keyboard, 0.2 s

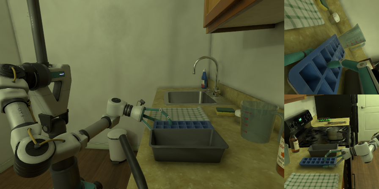R 128 295 647, 95 29 -15, 1 -48 -88, 66, tips 0 -52 201, -6 -2 192, -51 32 201. Base. Camera 337, -1 22 98, 100 5 0

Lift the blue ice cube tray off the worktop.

> x15 index 1 0 1 middle 2 0 0
